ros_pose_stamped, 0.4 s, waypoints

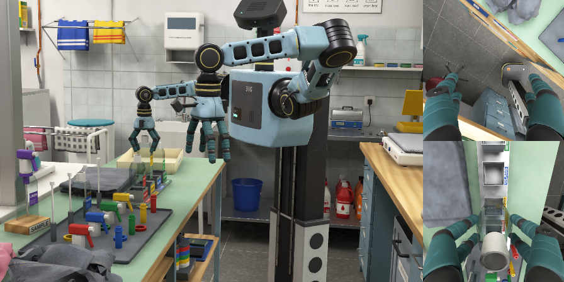R 256 -576 200, 0 0 -100, -82 57 0, 50, tips 19 -31 130, 19 35 131, -19 34 131, -19 -32 131. L 429 367 362, 0 0 -100, 0 -100 0, 112, tips 19 66 131, 19 -66 131, -19 -66 131, -19 66 131. Base. Camera 979 1504 599, -44 -88 -16, -90 44 2
right_pose: {position: {x: 0.2564, y: -0.5764, z: 0.2005}, orientation: {x: 0.461, y: -0.887, z: -0.001, w: 0.002}}
right_gripper: {position: 0.0499}
right_thumb: {thumb_x: 0.0186, thumb_y: -0.0315, thumb_z: 0.1305}
right_index: {index_x: 0.0186, index_y: 0.0346, index_z: 0.1310}
right_middle: {middle_x: -0.0186, middle_y: 0.0344, middle_z: 0.1311}
right_ring: {ring_x: -0.0186, ring_y: -0.0318, ring_z: 0.1308}
left_pose: {position: {x: 0.4287, y: 0.3674, z: 0.3623}, orientation: {x: 1.000, y: 0.000, z: -0.001, w: 0.000}}
left_gripper: {position: 0.1117}
left_thumb: {thumb_x: 0.0186, thumb_y: 0.0661, thumb_z: 0.1310}
left_index: {index_x: 0.0186, index_y: -0.0661, index_z: 0.1310}
left_middle: {middle_x: -0.0186, middle_y: -0.0661, middle_z: 0.1310}
left_ring: {ring_x: -0.0186, ring_y: 0.0661, ring_z: 0.1310}
base: {forward: 0.0000, left: 0.0000, turn_left: 0.000}

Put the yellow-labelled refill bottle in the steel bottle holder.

right_pose: {position: {x: 0.2575, y: -0.5772, z: 0.1805}, orientation: {x: 0.461, y: -0.887, z: 0.000, w: 0.001}}
right_gripper: {position: 0.0354}
right_thumb: {thumb_x: 0.0186, thumb_y: -0.0142, thumb_z: 0.1264}
right_index: {index_x: 0.0186, index_y: 0.0085, index_z: 0.1246}
right_middle: {middle_x: -0.0186, middle_y: 0.0082, middle_z: 0.1244}
right_ring: {ring_x: -0.0186, ring_y: -0.0075, ring_z: 0.1241}
left_pose: {position: {x: 0.4286, y: 0.3673, z: 0.3623}, orientation: {x: 1.000, y: 0.000, z: -0.001, w: 0.000}}
